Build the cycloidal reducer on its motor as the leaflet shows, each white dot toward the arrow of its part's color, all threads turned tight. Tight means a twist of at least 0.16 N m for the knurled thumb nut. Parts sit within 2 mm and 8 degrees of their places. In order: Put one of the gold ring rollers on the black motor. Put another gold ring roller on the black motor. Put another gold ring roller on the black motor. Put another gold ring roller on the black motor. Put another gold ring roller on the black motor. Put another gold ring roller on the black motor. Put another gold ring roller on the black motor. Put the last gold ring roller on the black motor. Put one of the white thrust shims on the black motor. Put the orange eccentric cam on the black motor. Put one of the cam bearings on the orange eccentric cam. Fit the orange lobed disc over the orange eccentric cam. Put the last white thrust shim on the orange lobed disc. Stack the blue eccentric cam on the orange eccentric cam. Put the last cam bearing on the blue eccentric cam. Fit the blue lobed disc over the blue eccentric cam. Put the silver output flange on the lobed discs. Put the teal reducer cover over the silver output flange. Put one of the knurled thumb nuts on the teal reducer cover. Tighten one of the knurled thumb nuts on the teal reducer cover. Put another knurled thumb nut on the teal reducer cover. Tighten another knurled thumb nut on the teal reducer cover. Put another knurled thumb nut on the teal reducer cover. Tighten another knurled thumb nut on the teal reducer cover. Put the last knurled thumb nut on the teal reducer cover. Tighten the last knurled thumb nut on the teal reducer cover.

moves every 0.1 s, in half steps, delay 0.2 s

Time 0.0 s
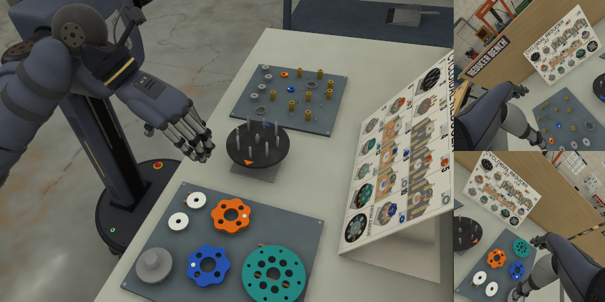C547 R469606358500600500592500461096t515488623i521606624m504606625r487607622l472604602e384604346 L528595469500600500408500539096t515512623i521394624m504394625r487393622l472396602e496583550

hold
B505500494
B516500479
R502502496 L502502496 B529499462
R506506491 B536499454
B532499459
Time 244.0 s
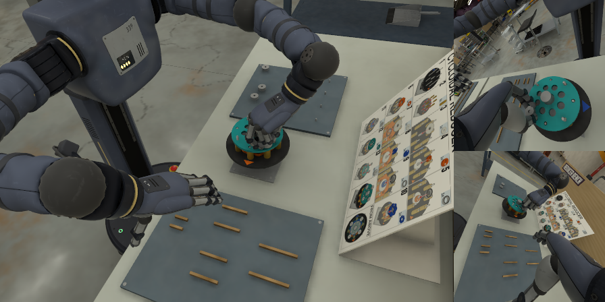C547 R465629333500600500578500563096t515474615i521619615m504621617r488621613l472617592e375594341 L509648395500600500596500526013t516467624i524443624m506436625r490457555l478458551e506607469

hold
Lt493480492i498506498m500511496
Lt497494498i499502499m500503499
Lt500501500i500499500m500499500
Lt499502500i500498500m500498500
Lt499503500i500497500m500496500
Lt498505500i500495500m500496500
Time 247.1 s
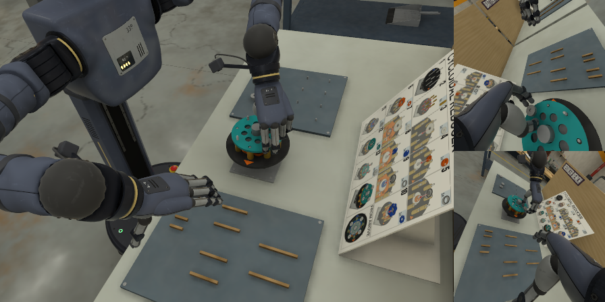C547 R465629333500600500578500563096t515474615i521619615m504621617r488621613l472617592e375595341 L509648394500600500484500599032t515477624i524430625m506429625r490460566l478461559e517590497

Lm500504500
Lt500497500i500505500m500504500
Lt500497500i500505500m500504500
Lt500497500i500505500m500504500
Lt500497500i500499500m500504500
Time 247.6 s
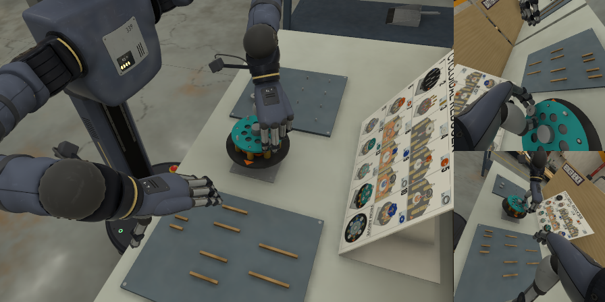C547 R465629333500600500578500563096t515474615i521619615m504621617r488621613l472617592e375595341 L509648394500600500484500599023t515473624i524435626m506434625r490460566l478460559e517590497

Lt500496500m500505500
Lt500496499i499505499m500502499
Lt501486496i498511498m500506497r500500498l501500498
Li499511497m500507496r500500497
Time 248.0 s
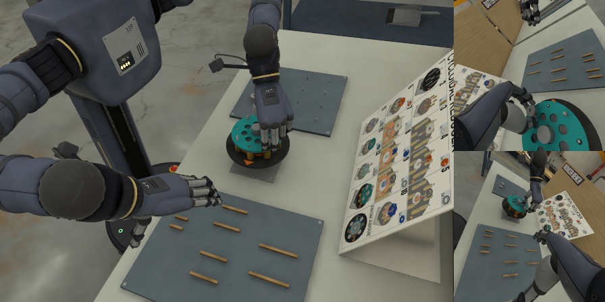C547 R465629333500600500578500563096t515474615i521619615m504621617r488621613l472617592e375595341 L509648394500600500484500599019t515470624i524436626m506437626r490460566l478461559e517590497

L500500500500512500500t502484495m500508497l501500497
L501500499500528500500t502481493i498511496m500509496r500500497
L501498499500536500500t502479493m500510496r500500497l501500498
L499498499500538500500t501479492i498511496l500500498
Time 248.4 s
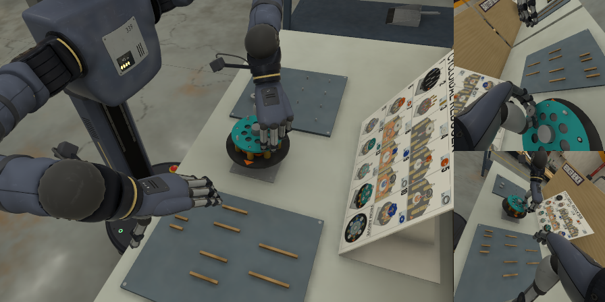C547 R465629333500600500578500563096t515474615i521619615m504621617r488621613l472617592e375595341 L509648394500600500494500600016t516469624i524439625m506438625r490460563l479460556e518592497

L499498499500538500500t500479492i498512496r500500497l500500498e503526495
L497498500500538500500t499475490i498514495m500510495l500500498
L497500500500538500500t498473489i497515495m500511495r500499497l500499498
L494500500500538500500t496472488i497516494l500499498
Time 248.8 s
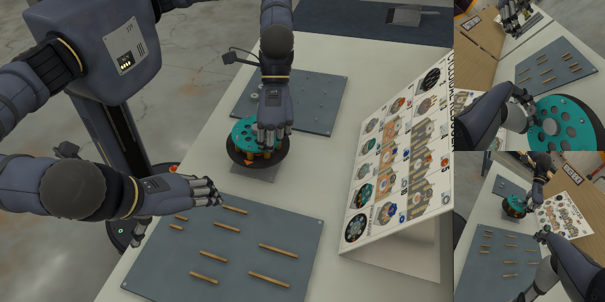C547 R465629333500600500578500563096t515474615i521619615m504621617r488621613l472617592e375594341 L509648394500600500521500598015t520468624i524438625m506440624r490460559l479460554e518598496

L493500501500538500500
L493500501500538500500t493472488r500499499l500499498
L496498501500538500500t492472488e493514477
L496498501500538500500
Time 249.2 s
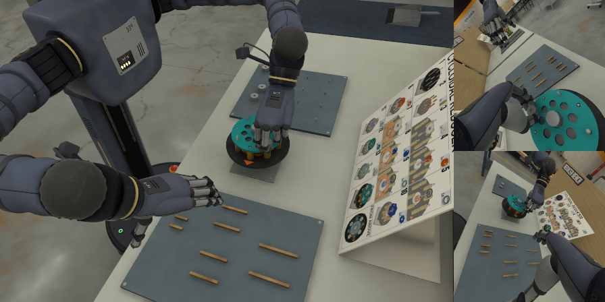C547 R465629333500600500578500563096t515474615i521619615m504621617r488621613l472617592e375594341 L509648394500600500546500589013t522468624i524439625m506440624r490459557l478459552e518604493

L499500501500538500500t491472488r500499499
L500500500500536500500t490473488i497512496
L500498500501524499500
hold
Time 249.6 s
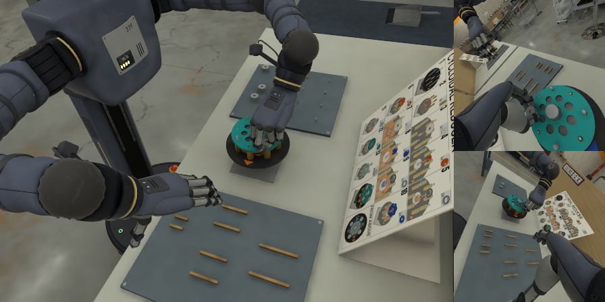C547 R465629333500600500578500563096t515474615i521619615m504621617r488621613l472617592e375594341 L508648394500600499568501573012t523467623i524441625m506440624r490458556l478459551e516606487

Lt487474488m500512494r499499500
L500500500500502500500
Lt485474487i499512495
hold
Lt491479491i499509496m500509495
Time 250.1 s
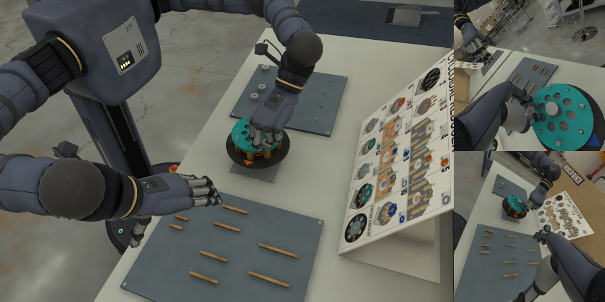C547 R465629333500600500578500563096t515474615i521619615m504621617r488621613l472617592e375594341 L508648394500600500571500570011t523466623i524442624m505440624r489457556l478459551e515606486

Lt494492498i499503500m500504499
Lt500501500i499498500m500499500
Lt500502500i499497500m501498500
Lt499503500i499497500m500497500
Lt498504500i499496500m500496500
Lt494507501i500493501m500493501r500500503l500501501
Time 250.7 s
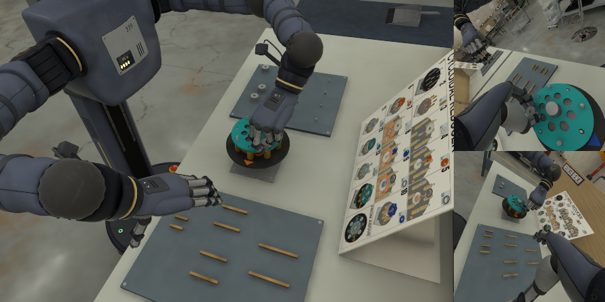C547 R465629333500600500578500563096t515474615i521619615m504621617r488621613l472617592e375594341 L508648394500600500572500570017t525469623i523438625m505437624r489457556l478459551e515606486

Lt491508501i500493500m501494501r500500504l501502505
Lt493505501r500501503l501501504
Lt496501500i501498500r500502506l501501506
L500496500m501500500
